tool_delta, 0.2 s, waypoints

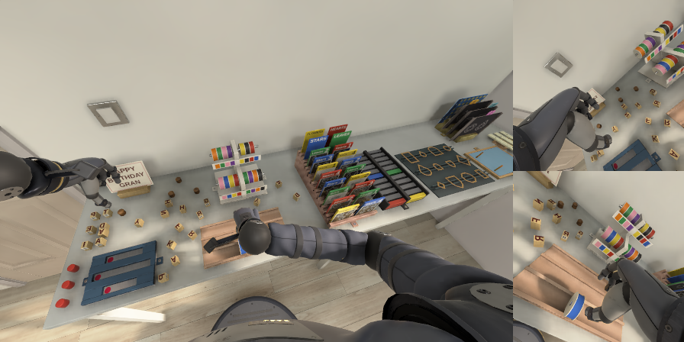R -46 615 252, 0 100 -1, -27 1 96, 40, tips 15 9 124, 15 84 126, 6 43 74, -10 40 66, -21 39 60. L -368 401 268, 0 100 0, 13 0 -99, 38, tips 15 -10 124, 15 -83 125, 6 -43 74, -10 -41 66, -22 -40 59. Base. Camera 1507, 0 77 64, 100 0 0

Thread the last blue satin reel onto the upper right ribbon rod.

R509476514499500501499t500500500i500500500m500500499r500500500l500500500 L500500500500500500501t500500500i500500500m500500500r500500499l500500500
